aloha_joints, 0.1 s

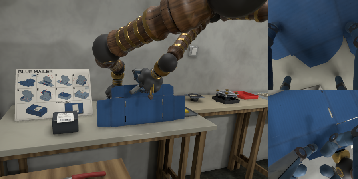R joints 3 99 -126 113 36 -83 110, 685 88 201, 79 -3 -61, 58 35 74, 13, tips 0 2 177, 34 0 132, 0 34 132, -34 0 133. L joints 22 70 -95 57 73 -73 48, 846 156 25, 6 1 -100, -98 -16 -6, 195, tips 0 110 178, 110 0 179, 0 -110 179, -110 0 179. Torso joints 451. Base. Camera -192 643 457, 84 -49 -24, -50 -87 5
[0.387, 1.228, -1.660, 0.993, 1.275, -1.273, 0.833, 1.00, 0.000, 0.110, 0.178, 0.110, 0.000, 0.179, 0.000, -0.110, 0.179, -0.110, 0.000, 0.179, 0.047, 1.728, -2.200, 1.975, 0.624, -1.445, 1.916, 0.07, 0.000, 0.002, 0.177, 0.034, 0.000, 0.132, 0.000, 0.034, 0.132, -0.034, 0.000, 0.133, 0.451, 0.000, 0.000, 0.000]

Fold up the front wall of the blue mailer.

[0.402, 1.222, -1.675, 1.026, 1.243, -1.247, 0.865, 1.00, 0.000, 0.110, 0.179, 0.110, 0.000, 0.179, 0.000, -0.110, 0.179, -0.110, 0.000, 0.179, 0.068, 1.712, -2.216, 1.905, 0.598, -1.372, 1.879, 0.07, 0.000, 0.002, 0.178, 0.034, 0.000, 0.132, 0.000, 0.034, 0.132, -0.034, 0.000, 0.132, 0.453, 0.000, 0.000, 0.000]
